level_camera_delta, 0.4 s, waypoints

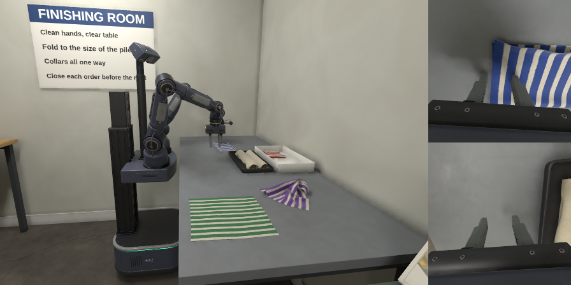R 10 314 1306, 0 100 0, 99 0 15, 41. L 51 386 1720, 0 100 -3, 19 -3 -98, 40. Base. Camera 401, 0 22 97, 100 -1 0

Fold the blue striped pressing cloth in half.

L501503499500499500496 B500500500
